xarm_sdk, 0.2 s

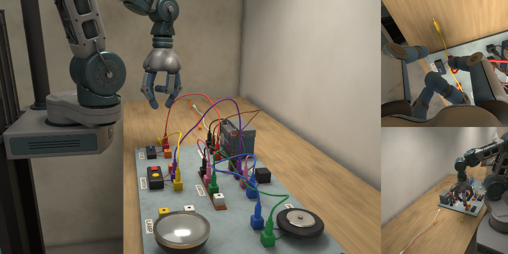R 330 -61 997, -4 -9 -99, 47 -88 6, 10, tips 0 -52 158, 22 0 158, 0 -23 109, -22 0 158. Base. Camera 250 -1026 1247, 16 93 -32, 99 -17 1
arm.set_servo_cartesian([330.4, -60.9, 997.5, 176.5, 4.7, 27.9])
arm.set_gripper_position(51)
arm.move_thumb(0.0, -51.5, 157.6)
arm.move_index(22.0, 0.0, 157.6)
arm.move_middle(0.0, -22.9, 109.4)
arm.move_ring(-22.4, 0.0, 157.6)
base.move(0.0, 0.0, 0.0)

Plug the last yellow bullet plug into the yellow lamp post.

arm.set_servo_cartesian([328.3, -40.7, 952.4, 175.3, 5.9, 13.8])
arm.set_gripper_position(50)
arm.move_thumb(0.0, -51.6, 157.6)
arm.move_index(22.4, 0.0, 158.0)
arm.move_middle(0.0, -23.2, 109.8)
arm.move_ring(-22.8, 0.0, 157.9)
